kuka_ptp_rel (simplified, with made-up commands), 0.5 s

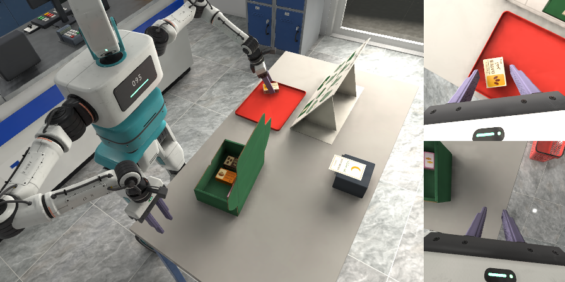R joints 95 75 -102 131 77 -78 58, 376 -298 922, 18 0 -98, 0 -100 0, 40. L joints 62 92 -91 98 68 -44 47, 402 592 814, 33 18 -93, 49 -87 0, 81. Torso joints 382. Base. Camera 814 -559 1818, -39 53 -75, 88 47 -12

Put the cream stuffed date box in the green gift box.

L: PTP_REL {A1 0.31, A2 0.46, A3 0.48, A4 0.46, A5 0.35, A6 -0.72, A7 -0.38}
L: GRIP(38.4)
